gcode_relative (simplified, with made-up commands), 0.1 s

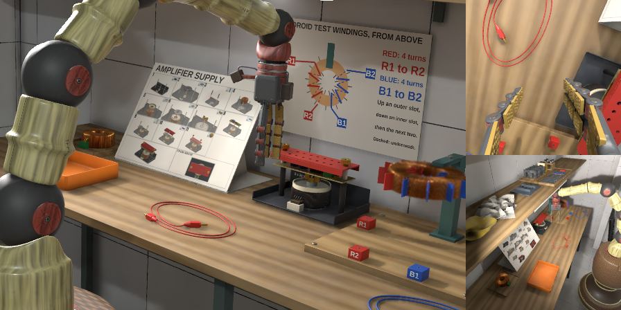R 660 -19 157, -2 0 -100, 94 35 -2, 71. Base. Camera -691 -1005 585, 76 60 -25, 63 -77 6

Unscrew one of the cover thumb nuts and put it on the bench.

G91 G1 X22.7 Y2.1 Z-2.1 A-0.1 B-0.1 C-10.9 S39.8
